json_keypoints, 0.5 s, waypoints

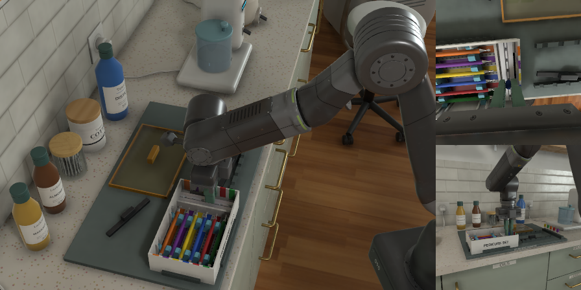R 522 -222 62, -4 -1 -100, -44 -90 3, 10. Base. Camera 664 570 1007, -14 -70 -70, -98 19 0
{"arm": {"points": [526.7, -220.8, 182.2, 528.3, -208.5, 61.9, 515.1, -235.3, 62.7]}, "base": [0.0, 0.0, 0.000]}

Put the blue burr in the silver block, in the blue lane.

{"arm": {"points": [527.8, -218.3, 178.8, 526.1, -212.7, 58.5, 517.3, -230.6, 59.4]}}
